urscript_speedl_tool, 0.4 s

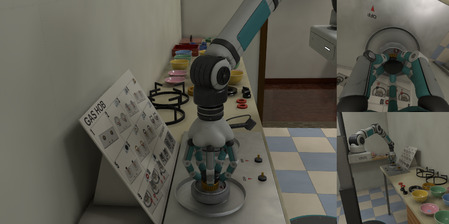R 82 447 747, 0 100 0, -68 0 -73, 42, tips 0 -27 146, 27 -9 146, 18 24 146, -18 24 146, -27 -8 146. Base. Camera 521, -2 35 94, 100 4 0

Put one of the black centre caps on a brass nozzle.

speedl(in_tool([-0.002, -0.002, 0.017, 0.00, 0.00, 0.00]), a=5)
rq_move(210)
set_thumb([0.000, 0.000, 0.000])
set_index([0.000, 0.000, 0.000])
set_middle([0.000, 0.000, 0.000])
set_ring([0.000, 0.000, 0.000])
set_little([0.000, 0.000, 0.000])
set_base([0.000, 0.000, 0.000])
